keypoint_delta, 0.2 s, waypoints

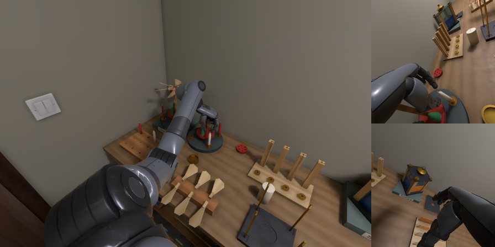R 554 323 0, 0 100 0, 81 0 59, 96, tips 17 -13 122, 29 106 123, 6 107 125, -18 107 121. L 114 506 654, 5 100 2, -100 5 2, 10, tips 17 -28 123, 25 -65 125, 6 -44 69, -13 -41 62. Base. Head 54 36. Camera 1472, 0 59 81, 100 0 0

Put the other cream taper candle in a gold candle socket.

R500500500t500500500 L464484502498501506507500508t500500500i500500500m500500504r500500503 B500500500 E500500
